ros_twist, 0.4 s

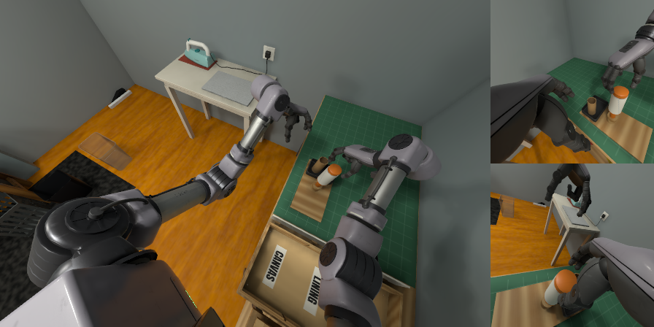R 652 4 242, -15 8 -99, 38 93 1, 58, tips 15 10 125, 24 83 126, 5 83 126, -11 40 66, -27 38 59. L 620 192 302, -8 -42 -90, -98 17 0, 85, tips 15 3 125, 25 -97 126, 5 -96 126, -11 -40 66, -27 -37 59. Base. Camera 204 46 798, 32 34 -88, 72 -69 0

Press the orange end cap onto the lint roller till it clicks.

right_twist: {linear: {x: 0.000, y: 0.003, z: 0.003}, angular: {x: 0.00, y: 0.01, z: 0.00}}
right_gripper: {position: 0.055}
right_thumb: {thumb_x: 0.000, thumb_y: 0.005, thumb_z: 0.000}
right_index: {index_x: -0.001, index_y: -0.007, index_z: 0.000}
right_middle: {middle_x: 0.000, middle_y: -0.008, middle_z: 0.000}
right_ring: {ring_x: 0.000, ring_y: 0.000, ring_z: 0.000}
right_little: {little_x: 0.000, little_y: 0.000, little_z: 0.000}
left_twist: {linear: {x: 0.000, y: 0.000, z: 0.000}, angular: {x: 0.00, y: 0.00, z: 0.00}}
left_gripper: {position: 0.085}
left_thumb: {thumb_x: 0.000, thumb_y: 0.000, thumb_z: 0.000}
left_index: {index_x: 0.000, index_y: 0.000, index_z: 0.000}
left_middle: {middle_x: 0.000, middle_y: 0.000, middle_z: 0.000}
left_ring: {ring_x: 0.000, ring_y: 0.000, ring_z: 0.000}
left_little: {little_x: 0.000, little_y: 0.000, little_z: 0.000}
cmd_vel: {linear: {x: 0.000, y: 0.000}, angular: {z: 0.000}}
